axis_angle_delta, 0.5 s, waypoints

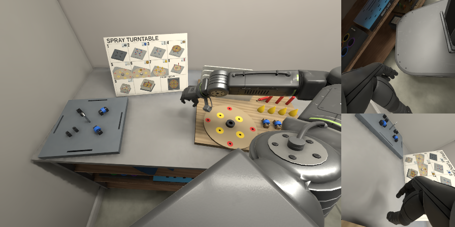R 426 -337 914, 13 -22 -97, 84 54 -1, 21, tips 13 15 105, 12 63 105, 5 36 62, -8 33 55, -18 32 50. L 110 257 432, -30 35 -89, -57 68 46, 81, tips 13 10 103, 18 -89 104, 3 -90 105, -11 -90 102, -24 -88 86. Base. Head -32 52. Camera 115 -41 1375, 52 -33 -79, -53 -85 0

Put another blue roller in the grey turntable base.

right position: -9.5 -11.4 -0.1; rotation: 0.05 0.03 1.00 5.2; gripper: 2.1; thumb: 0.0 0.0 0.0; index: 0.0 0.0 0.0; middle: 0.0 0.0 0.0; ring: 0.0 0.0 0.0; little: 0.0 0.0 0.0
left position: 0.0 0.0 0.0; rotation: 0.56 -0.82 -0.10 0.1
base: 0.0 0.0 0.0
